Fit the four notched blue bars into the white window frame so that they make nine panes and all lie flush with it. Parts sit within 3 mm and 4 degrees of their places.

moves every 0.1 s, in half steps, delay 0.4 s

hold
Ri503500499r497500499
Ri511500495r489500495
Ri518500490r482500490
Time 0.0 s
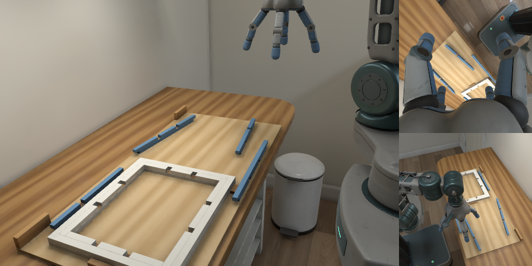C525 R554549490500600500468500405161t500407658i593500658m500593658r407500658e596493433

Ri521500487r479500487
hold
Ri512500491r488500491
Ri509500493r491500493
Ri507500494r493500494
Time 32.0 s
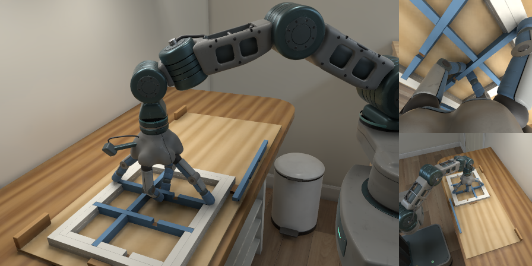C525 R476613412501600501539499592005t500489656i621500640m500513657r383500643e544527419

R500510498
R502510498
R502512498
R502512500
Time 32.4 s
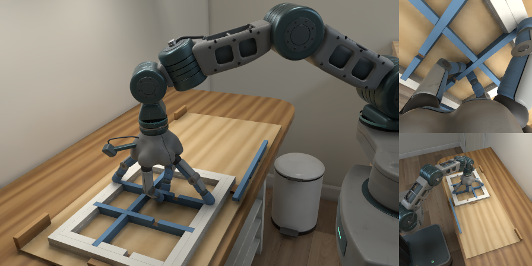C525 R476613412501600501539499592005t500489656i621500640m500513657r382500643e544528419

R502512502
hold
R500512502t500526482m500458462
hold
R500512500
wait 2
R500510500t500514492i496500503m500476484r503500503
R500506500t500501500i501500500m500501500r501500500
R500504500t500498500i500500501m500502500r501500500
R500502500t500496500i499500500m500503500r500500499
Rt500492500i500500499m500505500r500500501
R500496500t500491500i501500499m500507500
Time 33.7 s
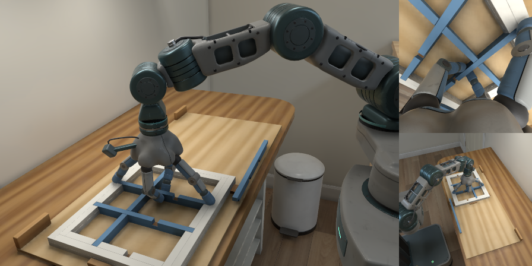C525 R476614412501600501539499592005t500489656i621500640m500513657r382500643e543528419

R502482500t500495500i503500498m500504500r497500498
R504466501500498502500i502500499r496500496
R516456507500488500500r495500496
R529458515500476500500
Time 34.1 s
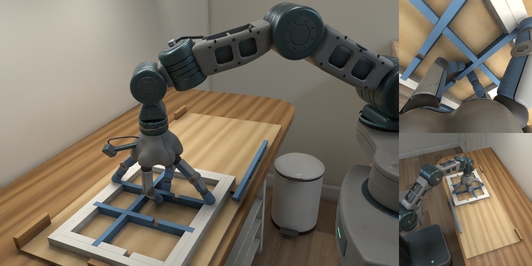C525 R476613412501600501538499592015t500484657i622500639m500518657r381500642e544527419

R549466524500460500500t500500501
R565472533500448500500
R578482539500438500500
R585492541500432500500
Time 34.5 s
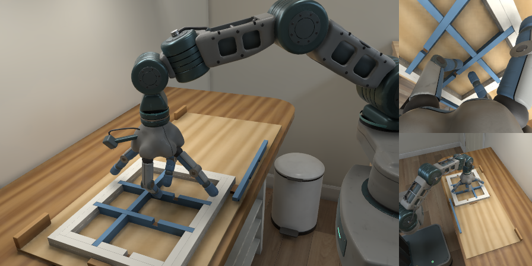C525 R477608412500600501535499594024t500479657i624500638m500522657r377500639e546524420

R587498543500430498500
R587500543500430498500e572472505
R585500543500428498500
R587500541500428498500
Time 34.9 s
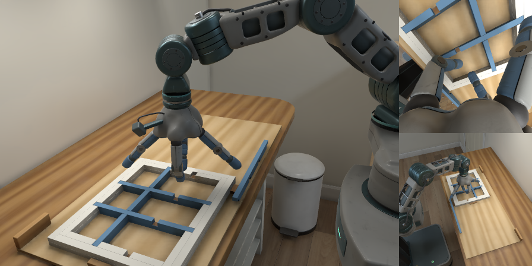C525 R489602419499600501501499600024t500479658i624500638m500522657r376500638e559516422

R585502541500430498500
R585504541500432498500
R576506537500440498500
R560512530500450498500
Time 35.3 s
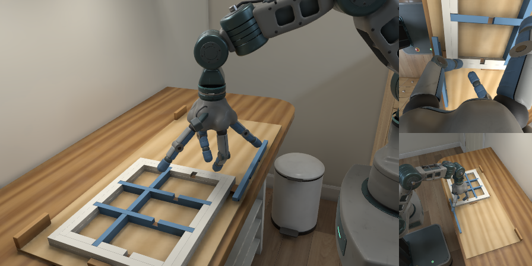C525 R508601428499600501451499587024t500479658i624500638m500522657r376500638e575509423

R540518521500466498500
R525518514500478498500
R514512508
hold
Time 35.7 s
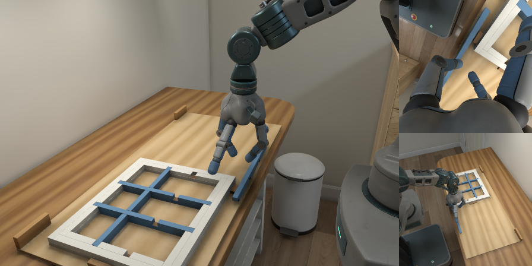C525 R523602436499600500419499559024t500479658i624500638m500522657r376500638e588503424

hold
hold
R498512498
R498524498
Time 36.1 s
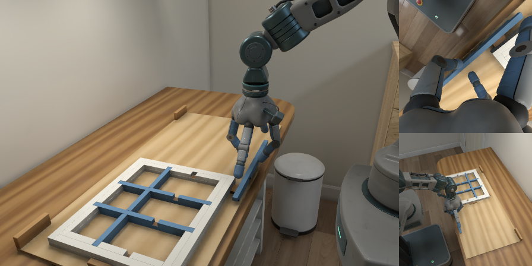C525 R531606440500600499408500538024t500479658i624500638m500522657r376500638e590502425

R500530500
R500528500
R500524500
R500518500
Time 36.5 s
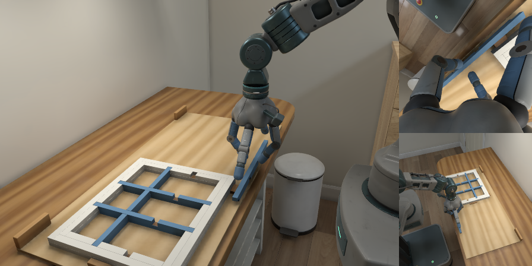C525 R531607440500600500408500539024t500479658i624500638m500522657r376500638e590502425

R500510500
hold
hold
hold
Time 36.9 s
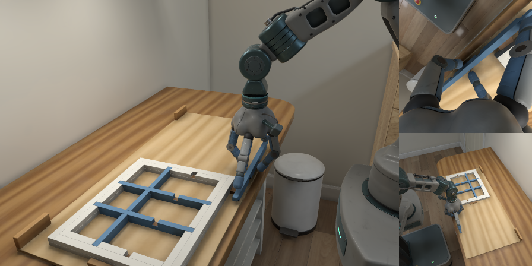C525 R531613440500600500408500539024t500479658i624500638m500522657r376500638e587504426

Rt500506500m500496500
hold
Rt500506499m500496500
Rt500506499m500496500
Rt500505500m500496500
Rt500504500m500496500
